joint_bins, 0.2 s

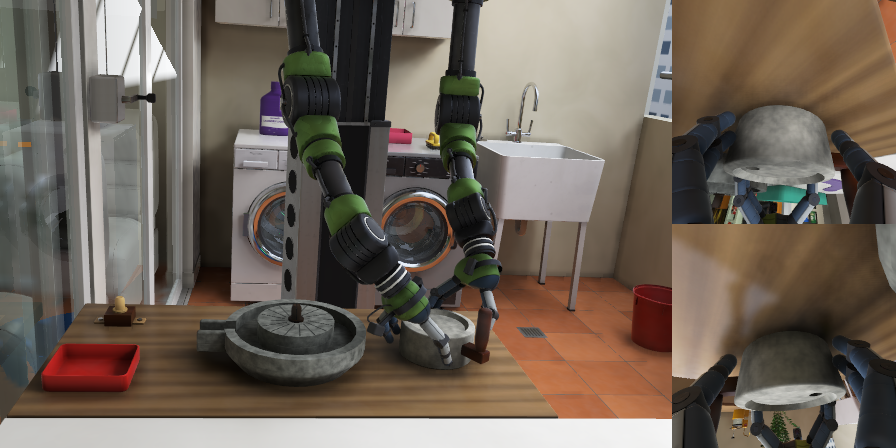R joints 2 19 42 57 -46 131, 538 -112 36, -21 45 -87, -93 -37 3, 105, tips 0 -62 145, 12 60 147, -12 61 146. L joints -26 0 67 -33 -23 -95, 494 -4 37, 19 -47 -86, 93 37 0, 105, tips 0 62 146, 12 -60 146, -12 -60 146. Torso joints 834. Base. Camera 1428 -695 545, -88 40 -27, 40 92 6

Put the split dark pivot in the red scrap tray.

130 117 162 112 114 151 202 128 131 128 128 126 128 128 125 128 130 119 153 148 115 106 214 128 128 128 128 127 129 128 128 128 128 128 128 128
